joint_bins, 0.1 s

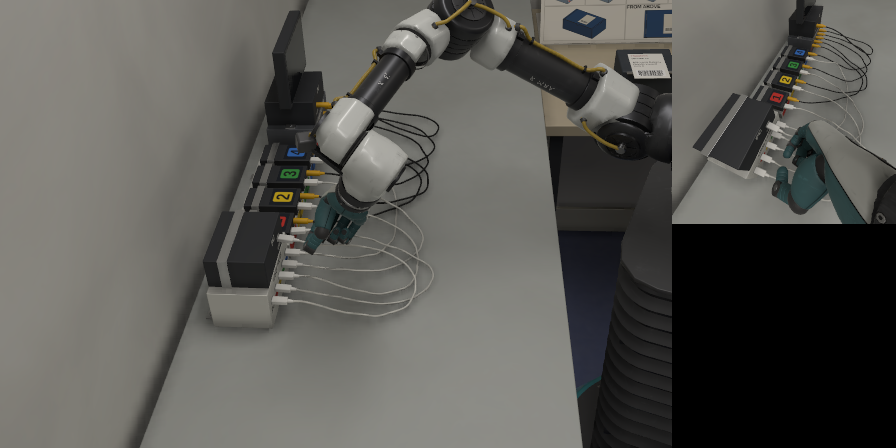R joints -6 126 84 -86 82 -8, 453 -579 981, 51 -36 -78, -84 -39 -37, 5, tips 17 32 106, 18 62 108, 7 44 74, -10 40 66, -22 39 59. Torso joints 193. Base. Camera 1288 -7 1815, -67 -41 -62, -47 88 -8

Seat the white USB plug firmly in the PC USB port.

124 129 118 136 135 112 14 128 128 128 128 128 128 128 128 128 128 128 128 128 128 128 128 128 128 128
